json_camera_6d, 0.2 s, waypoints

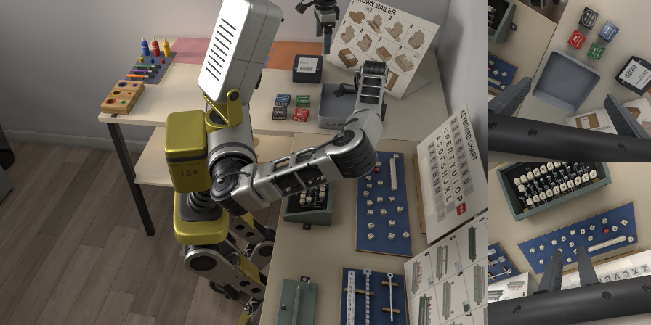R 336 -70 1227, 7 72 69, 33 -67 67, 22. L 265 -408 1468, 7 72 69, -7 -68 73, 110. Base. Camera 1051, -7 -72 -69
{"right": {"position": [0.336, -0.070, 1.227], "rotation": [-0.943, -0.178, 0.281, 0.325, -0.667, 0.670], "gripper": 0.022}, "left": {"position": [0.265, -0.408, 1.468], "rotation": [-0.995, 0.101, -0.007, -0.075, -0.684, 0.726], "gripper": 0.110}, "base": [0.000, 0.000, 0.000]}

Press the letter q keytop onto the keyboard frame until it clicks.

{"right": {"position": [0.358, -0.016, 1.236], "rotation": [-0.756, -0.412, 0.509, 0.651, -0.554, 0.519], "gripper": 0.015}, "left": {"position": [0.265, -0.408, 1.468], "rotation": [-0.995, 0.101, -0.007, -0.075, -0.684, 0.725], "gripper": 0.110}, "base": [0.000, 0.000, 0.000]}
